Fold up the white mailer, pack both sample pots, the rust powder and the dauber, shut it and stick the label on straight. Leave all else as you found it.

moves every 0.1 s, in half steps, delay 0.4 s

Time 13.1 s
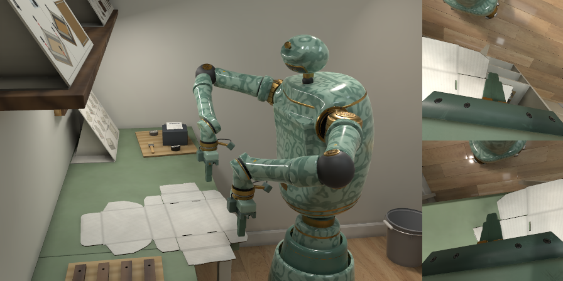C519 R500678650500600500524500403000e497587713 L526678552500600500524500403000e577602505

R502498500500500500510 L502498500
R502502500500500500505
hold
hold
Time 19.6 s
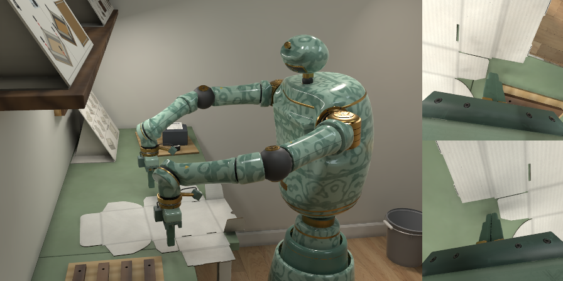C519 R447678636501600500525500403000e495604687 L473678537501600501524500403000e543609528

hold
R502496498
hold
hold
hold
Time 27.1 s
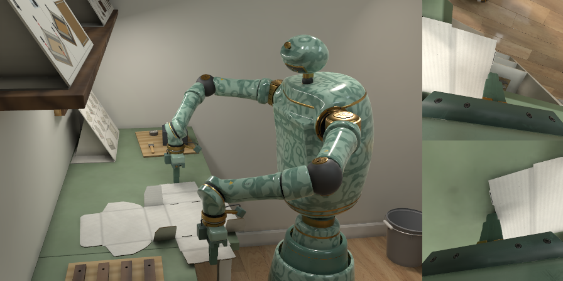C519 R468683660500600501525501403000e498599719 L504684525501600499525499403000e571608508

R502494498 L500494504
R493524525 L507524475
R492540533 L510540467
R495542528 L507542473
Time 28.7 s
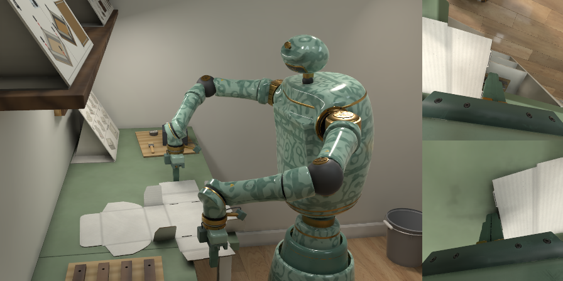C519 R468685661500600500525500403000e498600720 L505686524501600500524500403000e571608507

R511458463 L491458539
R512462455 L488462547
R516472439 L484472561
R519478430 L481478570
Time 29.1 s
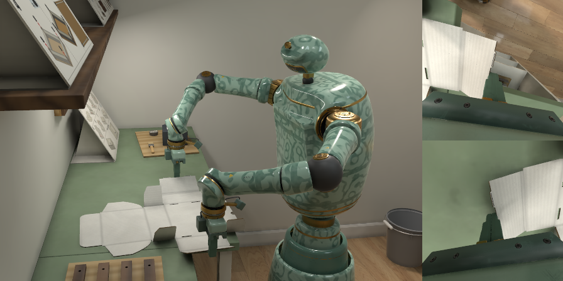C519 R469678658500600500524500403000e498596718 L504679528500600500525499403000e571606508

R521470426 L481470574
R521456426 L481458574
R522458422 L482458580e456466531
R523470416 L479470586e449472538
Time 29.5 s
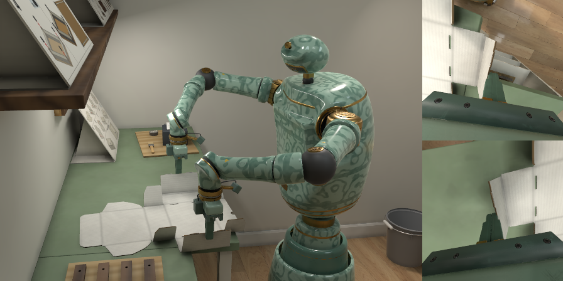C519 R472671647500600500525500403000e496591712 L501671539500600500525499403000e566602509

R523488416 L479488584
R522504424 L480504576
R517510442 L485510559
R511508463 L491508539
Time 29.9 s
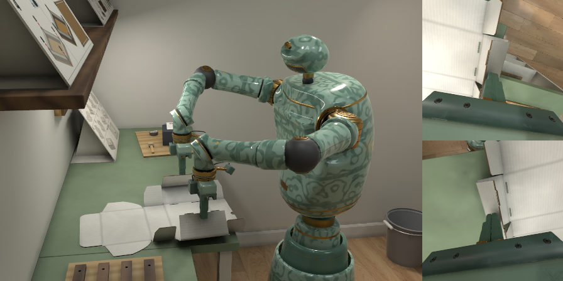C519 R476663630500600500525500403000e496587698 L497663555500600499525499403000e557597515

R506484481 L496484520
R503458492 L499458510
R503444494 L501442508
R507446491500494500520 L503444508500504500515
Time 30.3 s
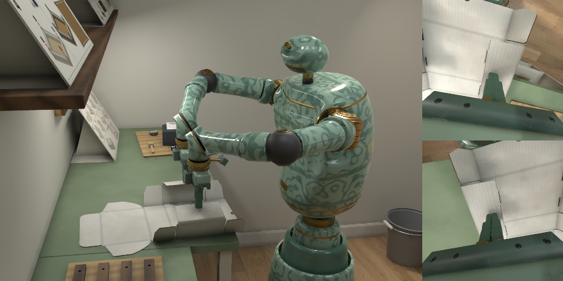C519 R480663616500600500524501403000e496587683 L493664570501600499525499403000e547596524

R522470483496472501500 L516466500502526502500
R537498476489450505525 L532488490503550504525
R548512474487438506500 L540498483503562504500
R550512472487432508522 L543500481501566504516
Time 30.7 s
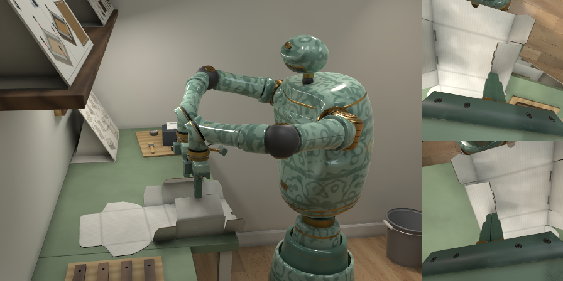C519 R481654613499600500525500403002e498584682 L492655572500600500524500403000e546591525

R552512472487432508500 L544500483501566506500
R552514470487432508521 L544504485503564506514
R552516470487432506500e496532498 L544512487503564504500
R550520468487432506516 L545520492503566504513
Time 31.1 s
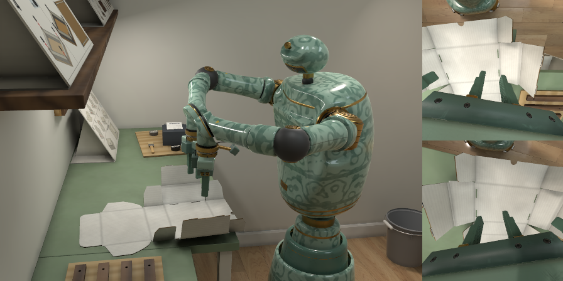C519 R489654608497600492560496420057e497585683 L499652570498600502487502401045e552592520

R553528464487432506500 L547530496503566504500
R556540459487432506507 L546538500503564504511
R552558452487436506500 L546546504501562504500
R548572452487446506500 L544548505501556504505
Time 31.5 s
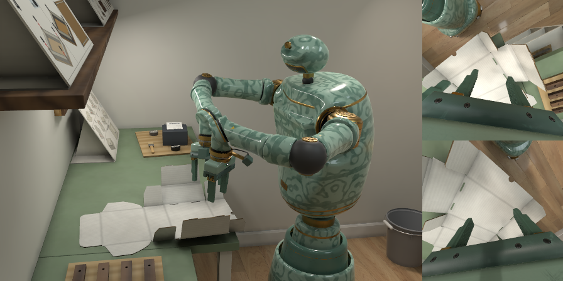C519 R500657601498598482592494461099e496591683 L508654567495600507441502419074e561597513

R535576464491462505500 L536540504501544504500
R521570478494478503500 L526530503502534502500
R509558491 L514516504502518500500
R502546500
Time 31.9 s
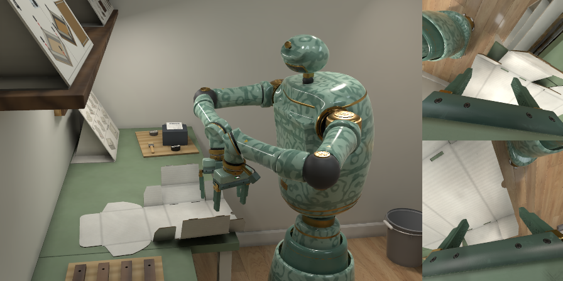C519 R511668591505597474599498510109e497604677 L519663567496599511410501456090e569605508

R500532502500500500500 L502498500500500500500
R500522502
R502520500
R502526500
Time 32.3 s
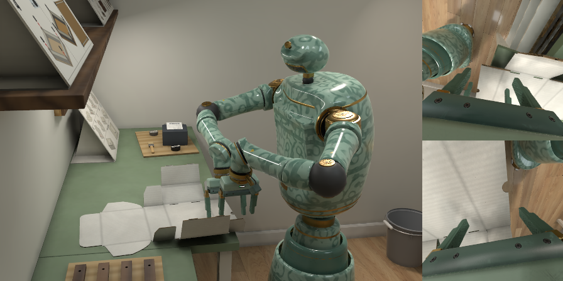C519 R515683587507596472597500525109e499617673 L523668568497599513403500475090e573609507

R502526502
R502524502
hold
hold
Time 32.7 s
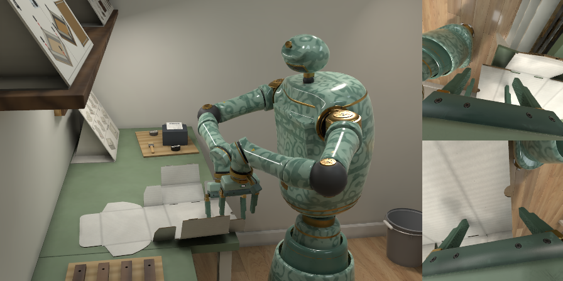C519 R515686587505596471597503525109e500620673 L523668568496599513403500475090e573609507

hold
hold
L496502498
L494502497
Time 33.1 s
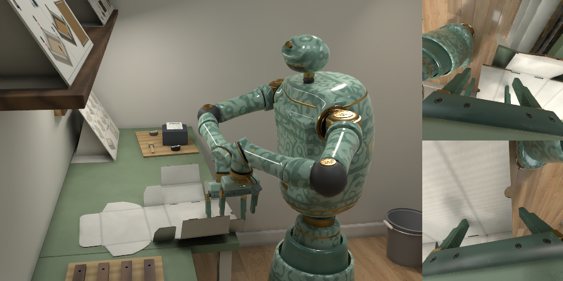C519 R515686587503595470597505525108e500620673 L523668568497599513403500475090e573609507

L494502497
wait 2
L495524495
L493546493
L491550493
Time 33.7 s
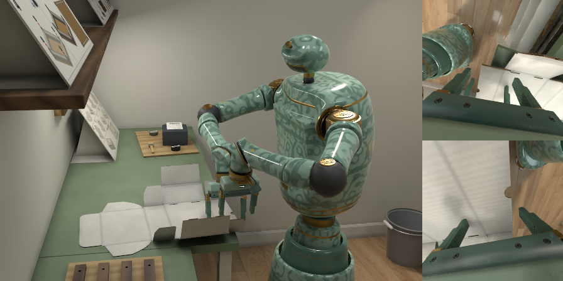C519 R515686587503595470597505525108e500620673 L523668568497599513403500475090e573610507

L491540495
L487522494
L483506494
L481500494
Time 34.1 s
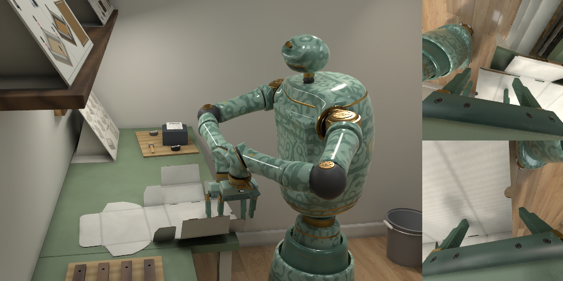C519 R515686587503595470597505525108e500620673 L522673567497599513403500475090e573612507

L482500496
L482492496
L481484494
L477478491
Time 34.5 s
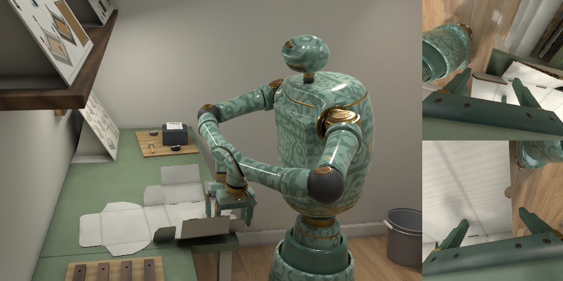C519 R515686587503595470597505525108e500620673 L520679566497599513403500475090e572615508

L471474490
L465474492
L461476491
L455480490
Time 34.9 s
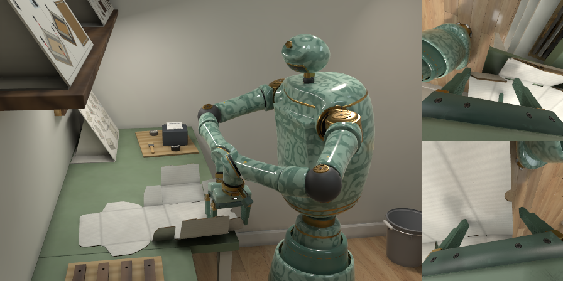C519 R514686587503595470597505525109e500620673 L517677566498599514403501475091e571614509

L450484494
L448490496
L448498498
L448506498
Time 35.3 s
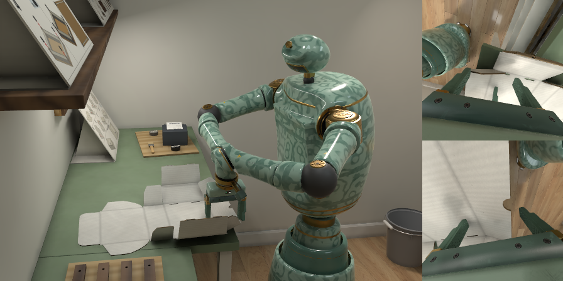C519 R514686587502595470597505525109e500620673 L512671564498599514403502475092e567611510

L454512498
L472514499
L488512499
hold
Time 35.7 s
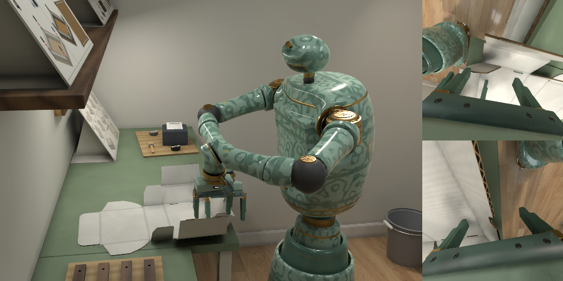C519 R514686587502595470597505525109e500620673 L503667564499599514403502476091e561610513

hold
L490512497
R506520503 L485514494
R506510503 L486514496
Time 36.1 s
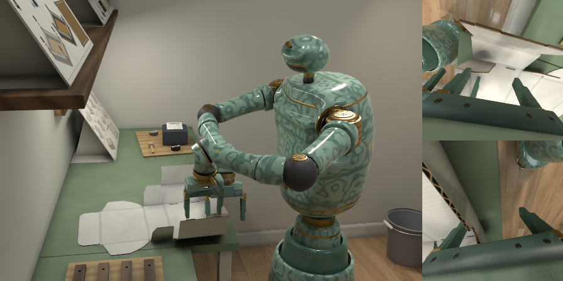C519 R514686587502595470597505525109e500620673 L497667564498599514403502475090e557610516

R506498503
R498488498503504490500
R483482492503506492500
R446484483
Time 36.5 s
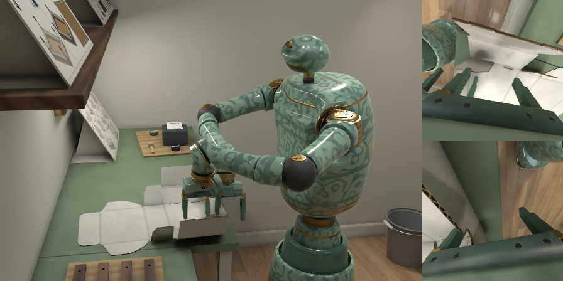C519 R514686587503595470597505525109e500620673 L495668563498599514403501475090e556611516

R416492479
R423502484
R451510490
R479518493
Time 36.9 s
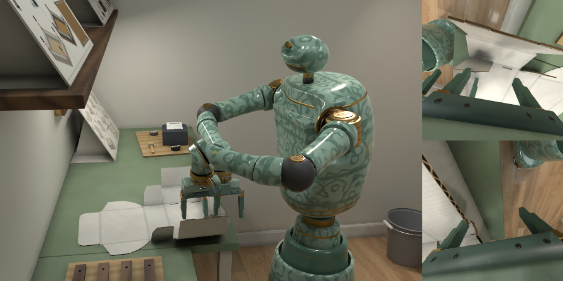C519 R511683586506596472597501523109e500619672 L494668563498599513403501475090e556611517

R494522497
R500524500
R500528502 L502508500
R500528502 L502498498
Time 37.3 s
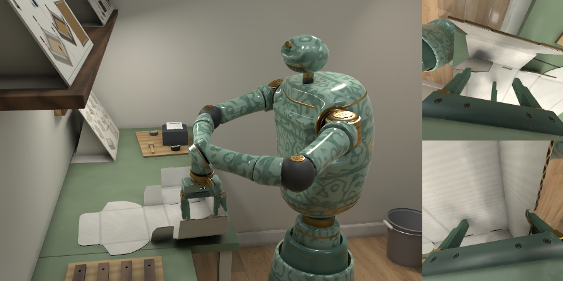C519 R498684583507596472597499523109e501620669 L494668563498599513403501475090e556611517

L497484496500500502505
R500526502503500494500 L472472484
L445470473500502502507
L422480466500504500500
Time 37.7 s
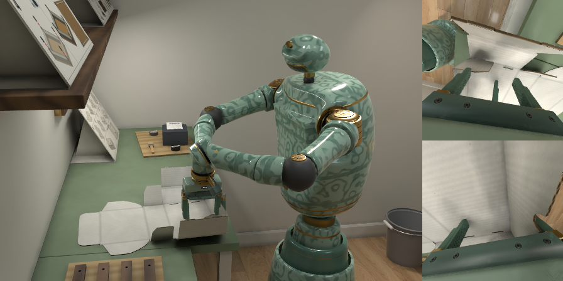C519 R497685583504596471597503523108e502621669 L495668563498599513403501475090e556611517

L414492465
L417510469
L426526477
L444530483
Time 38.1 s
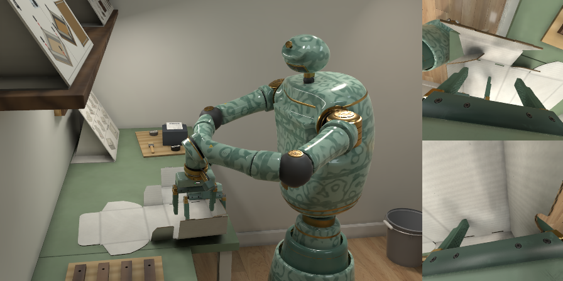C519 R497685583504596471597503523108e502621669 L487662560497599513403500476101e554608518

L461524489498500502503
L479514493
L490508497500500502500
hold
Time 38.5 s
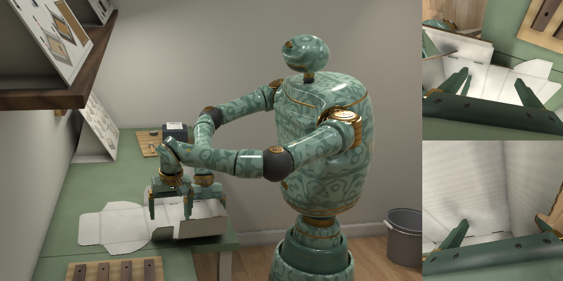C519 R497685583504596471597503523108e502621669 L471665554498599514403501477101e543610528

hold
hold
hold
hold
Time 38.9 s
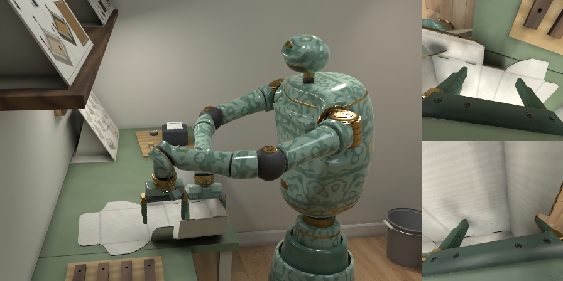C519 R497685583504596471597503523108e502621669 L467667553497599513403500478104e540611533

hold
L496504498
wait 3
L500526500
L502546500
L502550500
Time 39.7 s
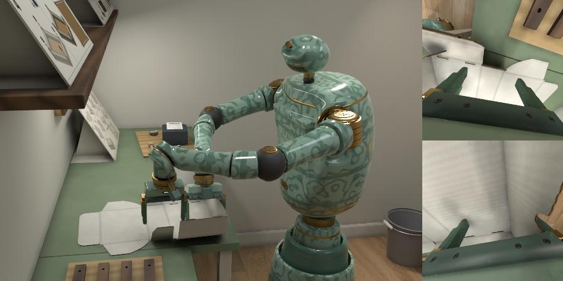C519 R497685583504596471597503523108e502621669 L467667553497599513403500478104e540611533

L502540500
L506524503
L514510504
L514502502
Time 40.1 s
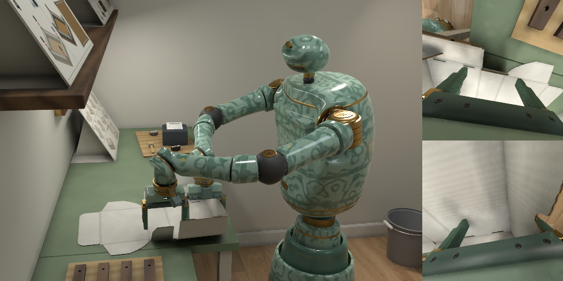C519 R497685583504596471597503523108e502621669 L468673553497599513403500478104e540614533

L512500500500500500503
L514494502
L518488502
L522482505
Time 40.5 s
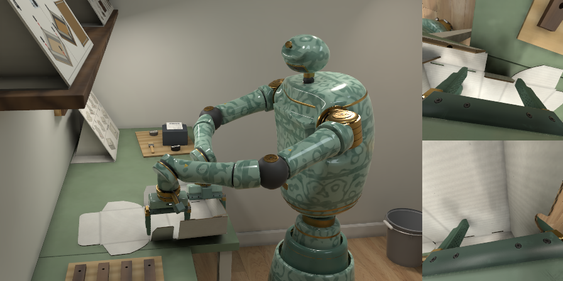C519 R497685583504596471597503523108e502621669 L470677554497599513403500478104e542617532

L526480505e511480479
L527480507503502492500
L532480506504502486500
L533482506504502482500
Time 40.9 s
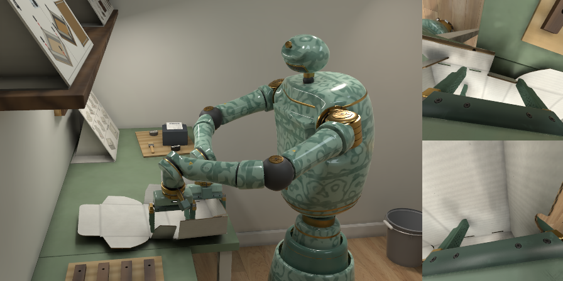C519 R497685583504596471597503523108e502621669 L474675555496599513403498477108e545616528

L535486508504502482500
L535492508504502486500
L537498509503502490500
L537504509
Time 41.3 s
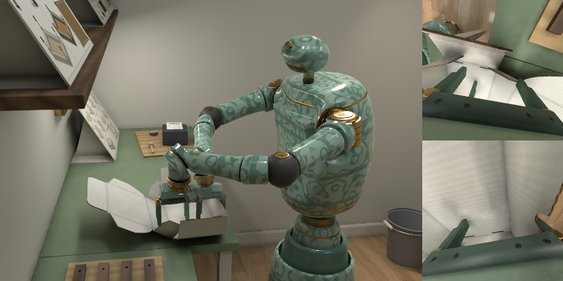C519 R497685583504595471597503523108e502621669 L479669556500599514402503478108e547612525

L535510508
L531514508501500494500
L526516505
L514520502498500504500
